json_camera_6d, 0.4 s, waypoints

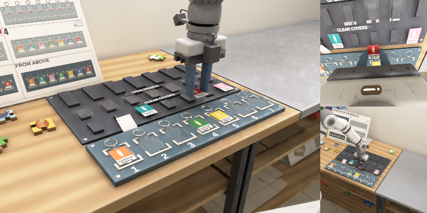R 86 -41 671, -2 88 47, 81 -26 52, 34. Camera 317, 2 -88 -47
{"arm": {"position": [0.086, -0.041, 0.671], "rotation": [-0.581, -0.396, 0.711, 0.813, -0.257, 0.522], "gripper": 0.034}}

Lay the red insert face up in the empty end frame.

{"arm": {"position": [0.174, -0.042, 0.677], "rotation": [-0.581, -0.394, 0.712, 0.814, -0.268, 0.516], "gripper": 0.033}}
